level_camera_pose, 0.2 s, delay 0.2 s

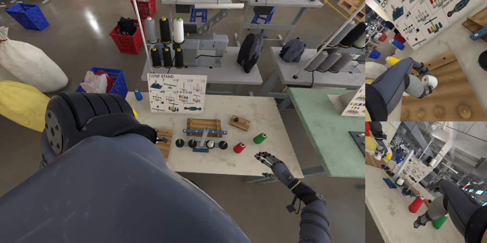R 419 722 144, -34 80 49, -42 -60 68, 96, tips 15 -12 123, 21 106 124, 4 106 125, -13 107 122, -28 104 102. L -184 816 337, 0 100 0, 7 0 -100, 28, tips 15 -24 124, 24 -66 126, 6 -67 125, -10 -40 61, -21 -40 55. Base. Head 44 60. Camera 889, 0 87 50, 100 0 0
R605681286466580549458440568096t500500500i500500500m500500500r500500500l500500500 L454704334500600500507500400028t500500500i500500500m500500500r500500500l500500500 B500500500 E500500

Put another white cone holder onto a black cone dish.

R605680286 L469688332500600500491500400013t501488497i499507498m500505499r500499497l500499497 E499500
